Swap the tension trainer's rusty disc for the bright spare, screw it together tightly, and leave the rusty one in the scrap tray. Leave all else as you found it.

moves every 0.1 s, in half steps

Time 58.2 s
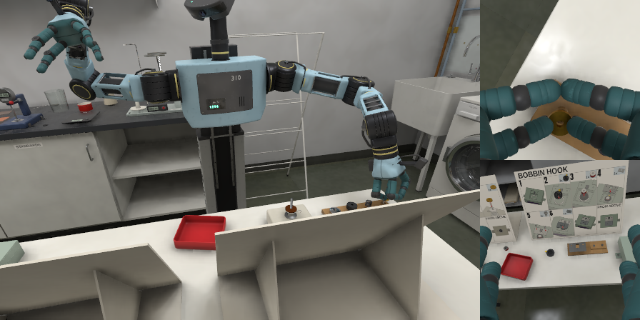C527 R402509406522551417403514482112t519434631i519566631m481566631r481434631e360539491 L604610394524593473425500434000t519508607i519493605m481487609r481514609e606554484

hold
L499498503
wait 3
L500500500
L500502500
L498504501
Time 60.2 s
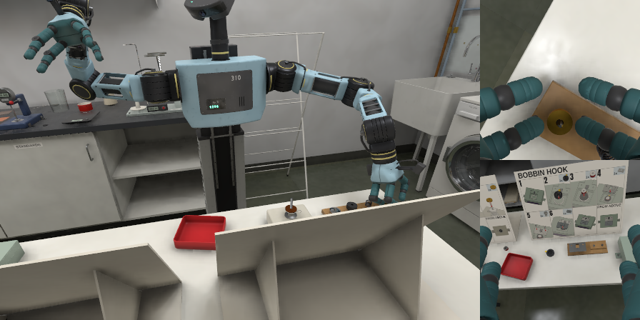C527 R401509406522551417403514482112t519434631i519566631m481566631r481434631e360539491 L604613394524593473425500434026t519521609i519479609m481479609r481520609e605555484

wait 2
L501484502
L498466501500502500500
L491438499500506500500
L478418497500514500500
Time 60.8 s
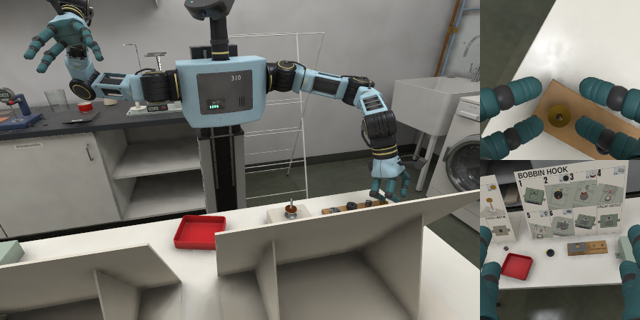C527 R402509406522551417403514482112t519434631i519566631m481566631r481434631e360539491 L603608394524593472424500435026t519521609i519479609m481479609r481521609e606553484

L448420489500524500500
L419434482500532500500e494480475
L396456477500536500500
L386468474500536500500
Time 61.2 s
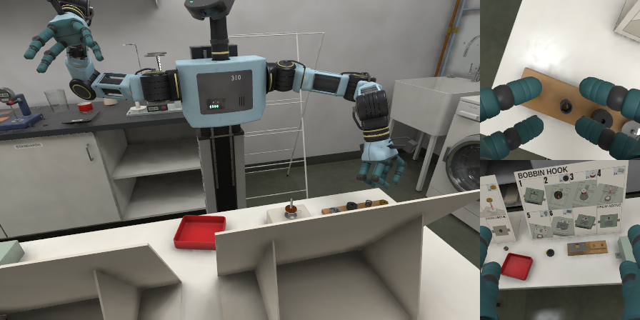C527 R401508406522551417403514482112t519434631i519566631m481566631r481434631e360539491 L591596390519593468414500450026t519521609i519479609m481479609r481521609e605550480

L382476473500536500500
L382476473500536500500
L380478474498536501500
L381480476499536503500
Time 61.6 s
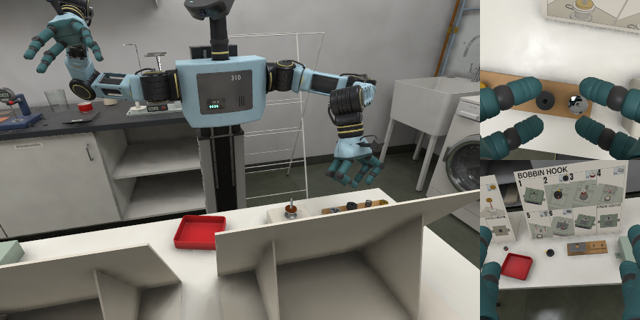C527 R401509406522551417403514482112t519434631i519566631m481566631r481434631e360539491 L569592385512593465405501470026t519521609i519479609m481479609r481521609e600550470

L381484476499534503500
L381488476501534502500
L379496476500536500500
L381500478500536500500
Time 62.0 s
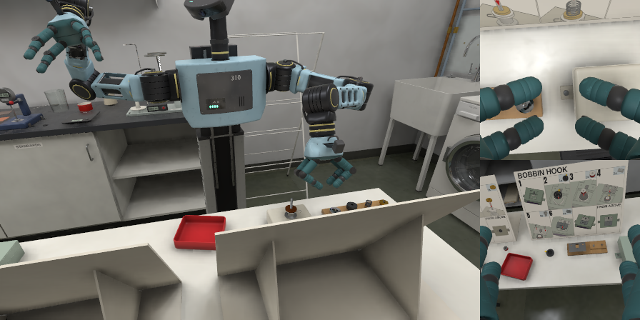C527 R401509406522551417403514482112t519434631i519566631m481566631r481434631e360539491 L550589381504593464401500489026t519521609i519479609m481479609r481521609e592550459

L395512481498532501500
L417522485499526503500
L447532492499516503500
L476534497
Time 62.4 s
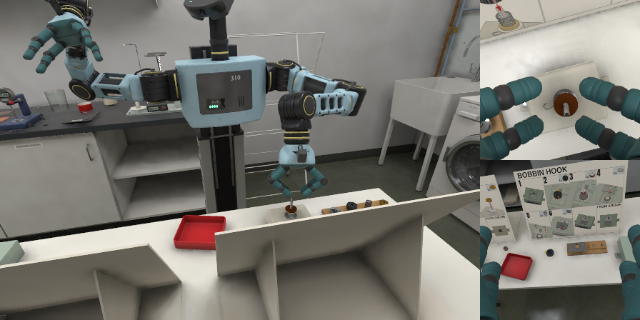C527 R401509406522551417403514482112t519434631i519566631m481566631r481434631e360539491 L531592377498593464400500508026t519521609i519479609m481479609r481521609e584552452

L494526500498502501500
hold
hold
hold
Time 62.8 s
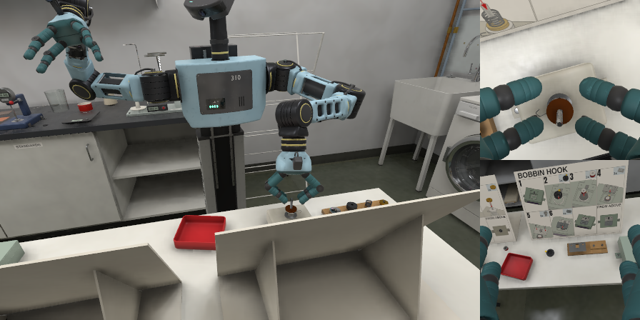C527 R401509406522551417403514482112t519434631i519566631m481566631r481434631e360539491 L529596377497593464400500509026t519521609i519479609m481479609r481521609e584554452

L501510502
L501522502
L501532504
L503534503
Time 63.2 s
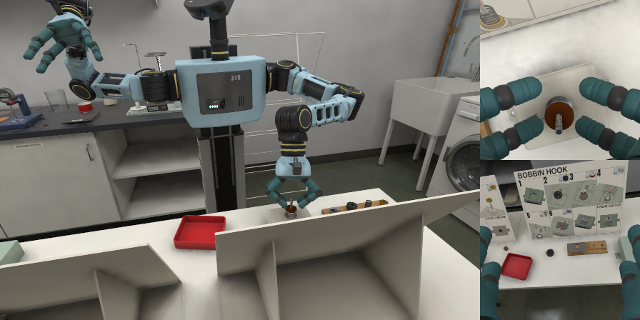C527 R401509406522551417403514482112t519434631i519566631m481566631r481434631e360539491 L529600377497593463400500509026t519521609i519479609m481479609r481521609e583555452

L503530503
L501522502t500495500i500505500m500505500r500495500
L501512502
L500506500t500495500i500505500m500505500r500495500
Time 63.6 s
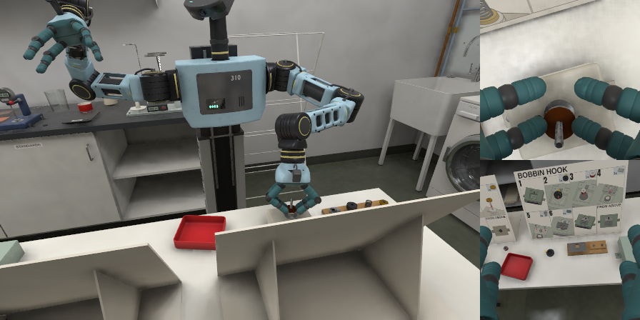C527 R401509406522551417403514482112t519434631i519566631m481566631r481434631e360539491 L529604377497593463400500509018t519517609i519483609m481482609r481517609e583557453

Lt500495500i500505500m500501500r500501500
Lt500499499i500501499m500501499r500499499
Lt500499499i500502498m500504498r500496498
Lt500500499i500502498m500505498r500495498
Lt500498499i500503498m500505498r500494498
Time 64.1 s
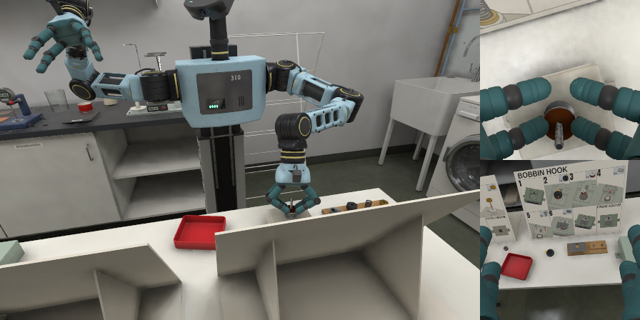C527 R401509406522551417403514482112t519434631i519566631m481566631r481434631e360539491 L529604376497593463400500509012t519514608i519486608m481483608r481517608e583557453

L501500502t500498499i500503499m500505498
L501492502t500498499i500503499m500506498r500494498
L503482503i500503499m500507497r500493497
L501466504t500499499i500502499m500507496r500493496
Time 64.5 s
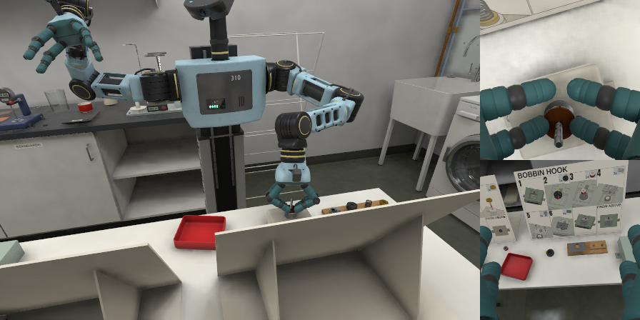C527 R401509406522551417403514482112t519434631i519566631m481566631r481434631e360539491 L529603376497593464400500509007t519512607i519490607m481483609r481516609e583556452

L501454504t500499499
L501454502
L501462502
L501476502
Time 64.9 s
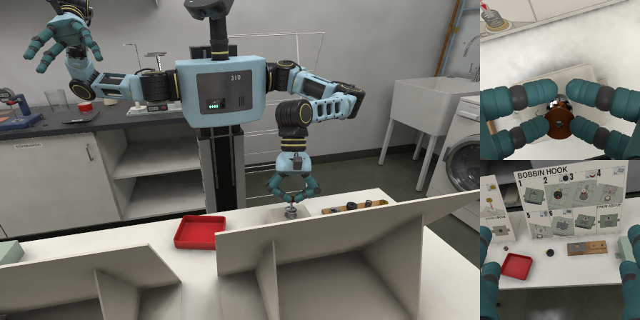C527 R401509406522551417403514482112t519434631i519566631m481566631r481434631e360539491 L529596376497593463400500509005t519511606i519491606m481483609r481516609e583553452

hold
L503496503
hold
hold
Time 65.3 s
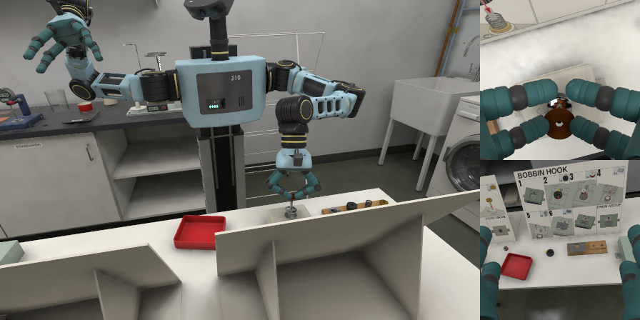C527 R401509406522551417403514482112t519434631i519566631m481566631r481434631e360539491 L529594376497593463400500509005t519511606i519491606m481483609r481516609e584553452

hold
L492488502500502500500
L477478501500504500500
L444478497498510501500
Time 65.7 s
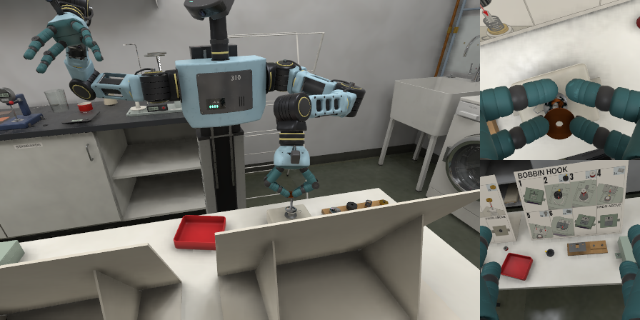C527 R401509406522551417403514482112t519434631i519566631m481566631r481434631e360539491 L528593376496593464401500510005t519511606i519491606m481483609r481516609e583552451

L412486495498516501500
L387494495496522501500
L376500494496524501500
L372506495496524501500
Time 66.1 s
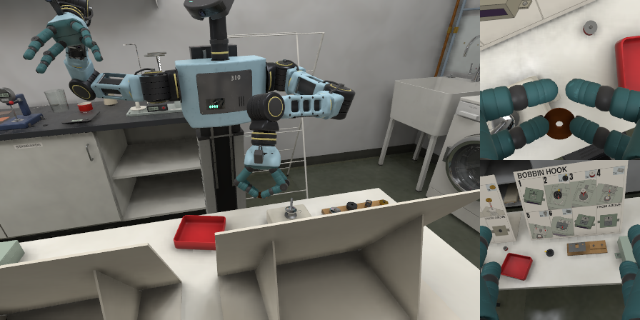C527 R401509406522551417403514483112t519434631i519566631m481566631r481434631e360539491 L507591375491593463403500524005t519511606i519491606m481483609r481516609e572551444

L372514495496524501500
L374524495497524503500
L376532494497524503500
L383540496496524501500
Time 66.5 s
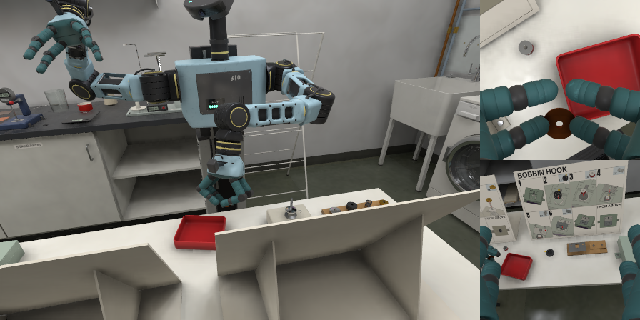C527 R401509406522551417403514483112t519434631i519566631m481566631r481434631e360539491 L484596373485592464407500538005t519511606i519491606m481483609r481516609e556552438

L394542497494524502500
L418538499494518502500
L445528499497512503500
L473516500
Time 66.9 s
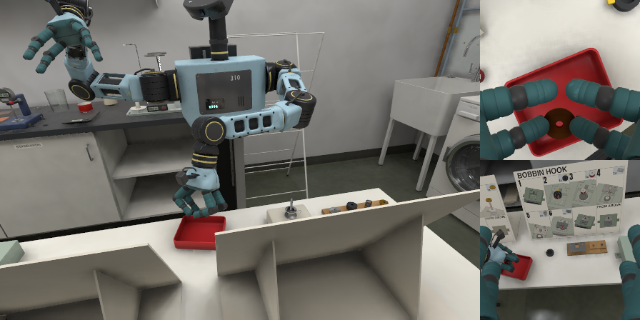C527 R401509406522551417403514482112t519434631i519566631m481566631r481434631e360539491 L470602372482592464412500547005t519511606i519491606m481483609r481516609e543554437

L490508501499504503500
hold
hold
hold
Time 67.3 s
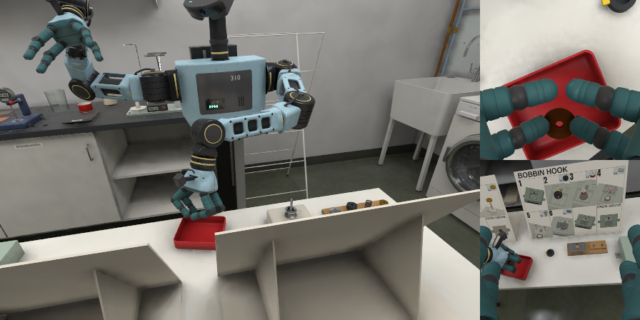C527 R401509406522551417403514482112t519434631i519566631m481566631r481434631e360539491 L468603372480591464412500548005t519511606i519491606m481483609r481516609e541555437

L499510503
L497522503
L495534504
L494542502
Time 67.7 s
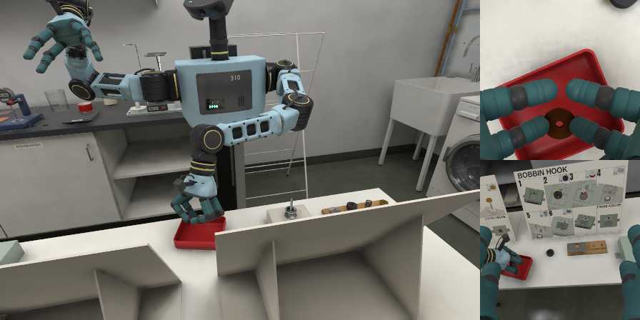C527 R401509406522551417403514482112t519434631i519566631m481566631r481434631e360539491 L468607372480591464412500548005t519511606i519491606m481483609r481516609e541556438

L497544503
L497542503
L499536504
L501530504
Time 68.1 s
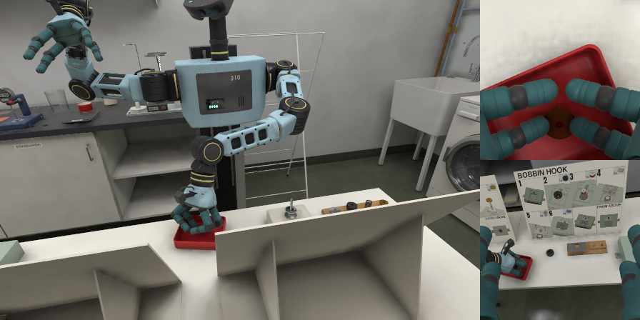C527 R401509406522551417403514482112t519434631i519566631m481566631r481434631e360539491 L467615373480591464412500548005t519511606i519491606m481483609r481516609e539559439

L503518503t500503501i500497501m500504497r500496497
Lt500507502i500491502m500498499r500502499
Lt500510503i500488503m500494500r500506500
Lt500508502i500490503r500507501
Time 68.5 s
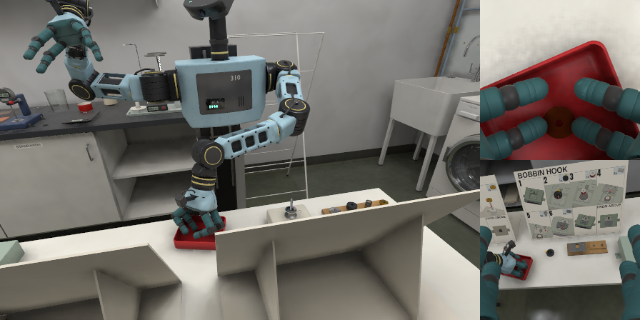C527 R401509406522551417403514482112t519434631i519566631m481566631r481434631e360539491 L467617373480591464412500548021t519519609i519482608m481481609r481519609e539560439

Lr500505501
hold
Li500498500
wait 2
L501484502
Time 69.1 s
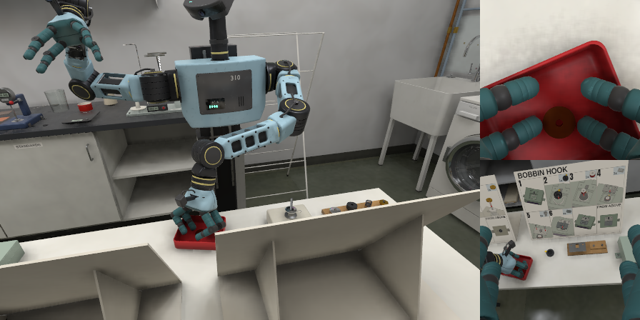C527 R401509406522551417403514482112t519434631i519566631m481566631r481434631e360539491 L467617373480591464412500548029t519522609i519477609m481478609r481522609e539560439

L503464501t500499500i500501500m500501500r500499500
L509432503t500497498i500504498m500503498r500496498
L524410503t500499500i500501500m500501500r500499500
L552406506502498499500i500501500
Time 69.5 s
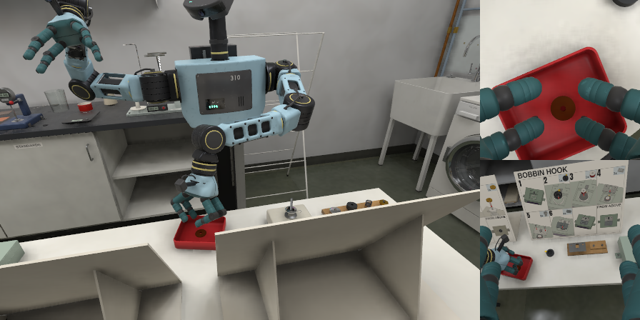C527 R401509406522551417403514482112t519434631i519566631m481566631r481434631e360539491 L468607373480591464412500548025t519520608i519479608m481479608r481520608e542556438

L585418508501494497500
L609434513504494499500e591482508
L623448515504494499500
L628462517504492499500
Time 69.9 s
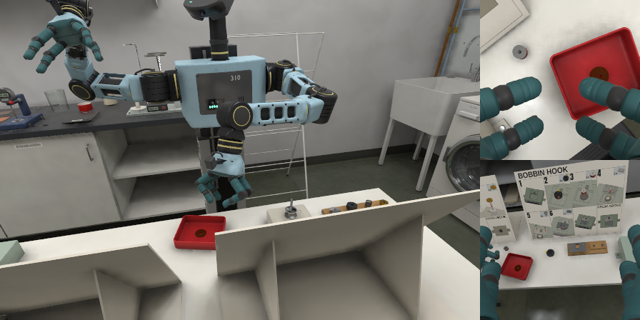C527 R401509406522551417403514482112t519434631i519566631m481566631r481434631e360539491 L488593374481591464411500545026t519521609i519479609m481479609r481521609e558552439

L630472517503492497500
L630482519503492497500
L632490518504492499500
L633496520504492499500
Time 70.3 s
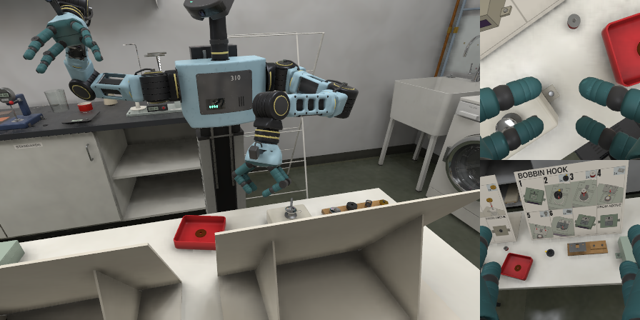C527 R401509406522551417403514482112t519434631i519566631m481566631r481434631e360539491 L511590377484592464408500540026t519521609i519479609m481479609r481521609e575551446

L633500522506492498500
L633500522
L633502522504494499500
L633506522504492499500
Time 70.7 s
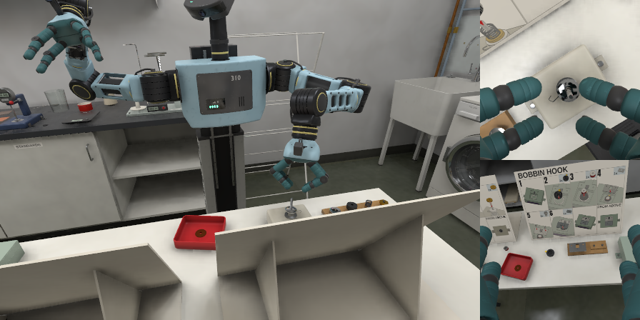C527 R401509406522551417403514482112t519434631i519566631m481566631r481434631e360539491 L535590381486593465407500536026t519521609i519479609m481479609r481521609e590551457

L629512521503492497500
L614530520503492497500
L596550517
L572568514
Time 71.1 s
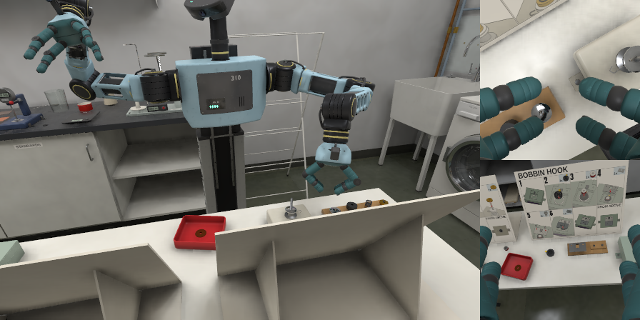C527 R401509406522551417403514482112t519434631i519566631m481566631r481434631e360539491 L555597384488593466405500533026t519521609i519479609m481479609r481521609e598552468

L554578512
L535570510
L519554506
L510530505
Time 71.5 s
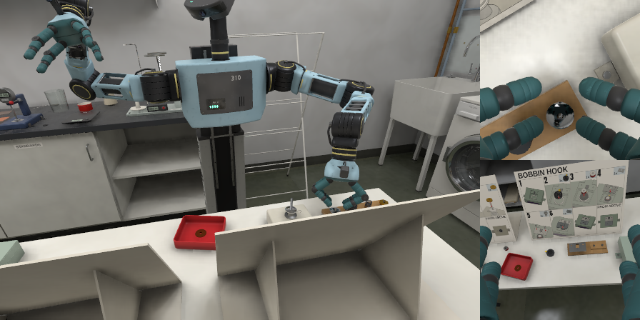C527 R401509406522551417403514482112t519434631i519566631m481566631r481434631e360539491 L561608385488593466405500533026t519521609i519479609m481479609r481521609e600556473

L503514503
hold
hold
hold
L499508504
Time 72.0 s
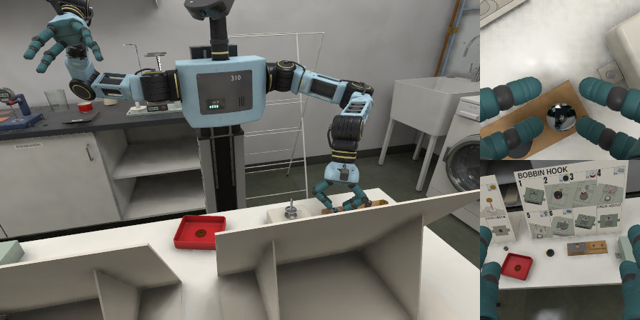C527 R401509406522551417403514482112t519434631i519566631m481566631r481434631e360539491 L561610385489593466405500532026t519521609i519479609m481479609r481521609e600556473

L500518506
L500524506
L499524504t500495500i500505500m500505500r500495500
L501516502
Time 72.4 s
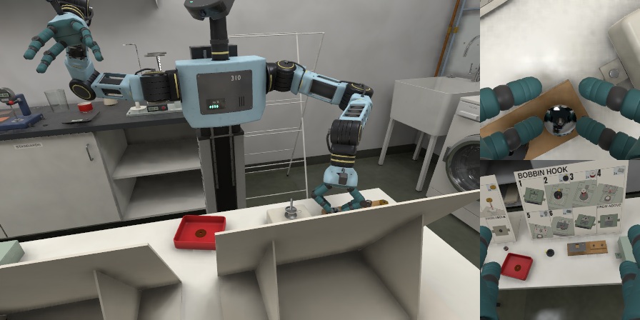C527 R401509406522551417403514482112t519434631i519566631m481566631r481434631e360539491 L561613386489593466405500532024t519520609i519480609m481480609r481520609e600558473

Lt500495500i500505500m500505500r500495500
Lt500495500i500505500m500500501r500499500
Lt500499500i500501500m500501500
Lt500499499i500502499m500503499r500497498
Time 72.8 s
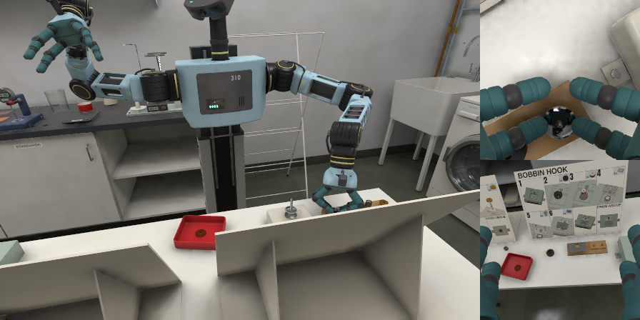C527 R401509406522551417403514482112t519434631i519566631m481566631r481434631e360539491 L561614386489593466405500532012t519514609i519486609m481483609r481518609e600558473

Lt500499498i500502498m500504498r500495497
Lm500504498
L500500500t500498499i500503498m500506498r500494498
L500494500t500498499i500503498m500506497r500494497
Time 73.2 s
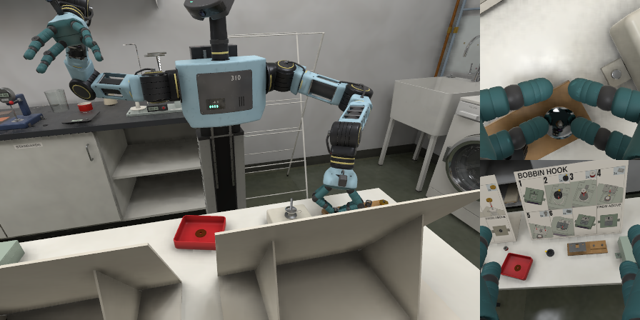C527 R401509406522551417403514482112t519434631i519566631m481566631r481434631e360539491 L561614386489593466405500532010t519513607i519487607m481483609r481517608e600558473

L501488502t500498499i500503498m500507496r500493497
L501480502i500503499m500507496r500493496
L501478504
L501484502i500501500r500493496
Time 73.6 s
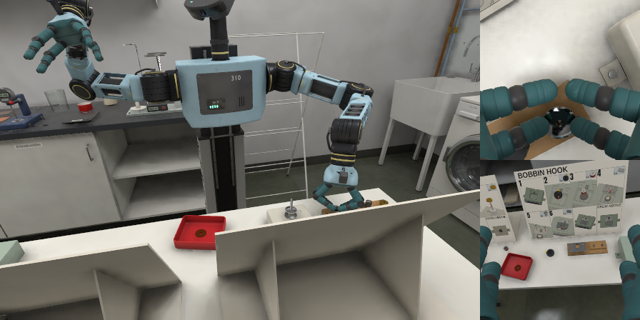C527 R401509406522551417403514482112t519434631i519566631m481566631r481434631e360539491 L561612385489593466405500532005t519511607i519490606m481484609r481516609e600557473

hold
hold
hold
hold
L499484503500498500500
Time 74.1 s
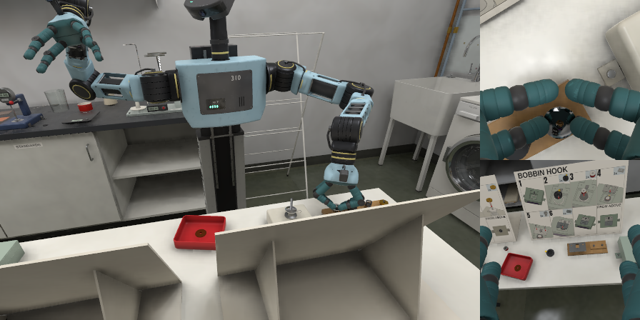C527 R401509406522551417403514482112t519434631i519566631m481566631r481434631e360539491 L561611385489593466405500532004t519511606i519491605m481484609r481516609e600557473

L499468503500496500500
L489442499500494500500
L473426494500490500500
L445422486500486500500
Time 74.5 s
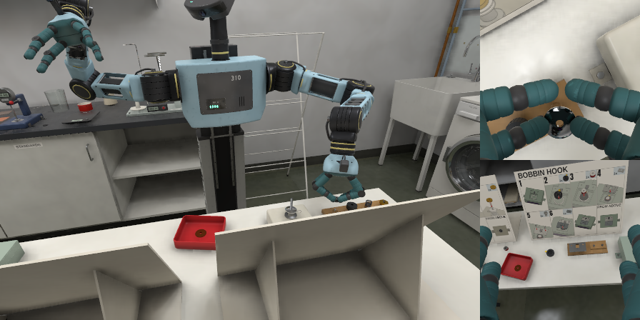C527 R401509406522551417403514482112t519434631i519566631m481566631r481434631e360539491 L560604385490593466405500530004t519511606i519491605m481484609r481516609e600554472

L422432479500482500500
L401448473498480501500
L392462472498478501500
L395478473498480501500
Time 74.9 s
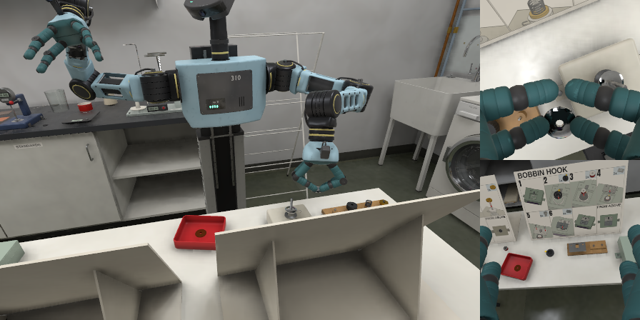C527 R401509406522551417403514482112t519434631i519566631m481566631r481434631e360539491 L543592380494593464401500517004t519511606i519491605m481484609r481516609e592552460

L404492476498484501500
L434512486498490501500
L466522492498494501500
L489520499
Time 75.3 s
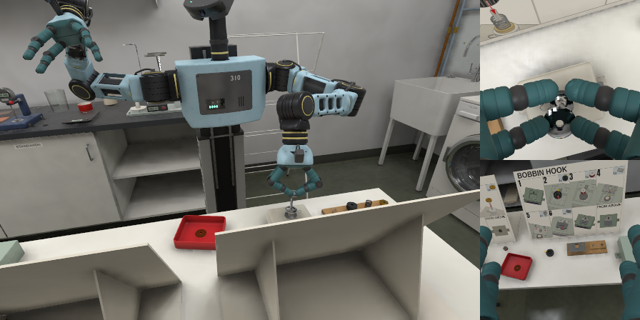C527 R401509406522551417403514482112t519434631i519566631m481566631r481434631e360539491 L529593377497593464400500509004t519511606i519491605m481484609r481516609e584552452

L501510502
hold
hold
hold
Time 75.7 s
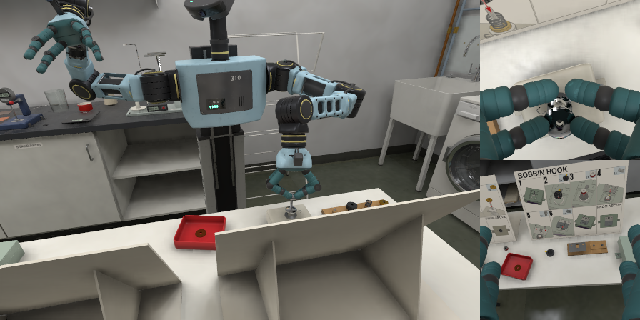C527 R401509406522551417403514482112t519434631i519566631m481566631r481434631e360539491 L529594377497593463400500509004t519511606i519491605m481484609r481516609e583553452

hold
L503500503
L503504503
L501508504
